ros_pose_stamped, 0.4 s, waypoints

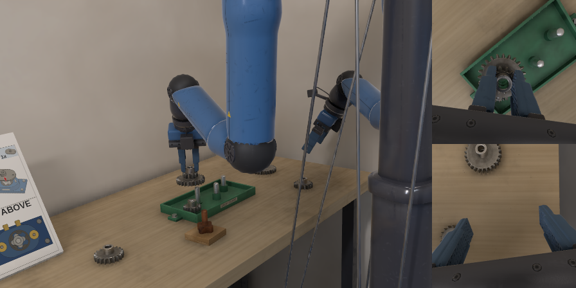R 431 -296 984, 48 18 -86, 42 -91 5, 94. L 458 139 999, 25 -16 -96, -55 -83 -1, 24. Base. Camera -616 767 1375, 81 -54 -25, -56 -82 -5
right_pose: {position: {x: 0.4313, y: -0.2958, z: 0.9835}, orientation: {x: -0.940, y: -0.213, z: -0.266, w: 0.035}}
right_gripper: {position: 0.0940}
left_pose: {position: {x: 0.4577, y: 0.1395, z: 0.9991}, orientation: {x: 0.947, y: -0.286, z: 0.142, w: 0.040}}
left_gripper: {position: 0.0236}
base: {forward: 0.0000, left: 0.0000, turn_left: 0.000}

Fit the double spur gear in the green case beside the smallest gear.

right_pose: {position: {x: 0.4309, y: -0.2957, z: 0.9837}, orientation: {x: -0.939, y: -0.213, z: -0.266, w: 0.035}}
left_pose: {position: {x: 0.4552, y: 0.1234, z: 1.0003}, orientation: {x: 0.944, y: -0.292, z: 0.144, w: 0.045}}
left_gripper: {position: 0.0000}
base: {forward: -0.0001, left: 0.0001, turn_left: 0.000}
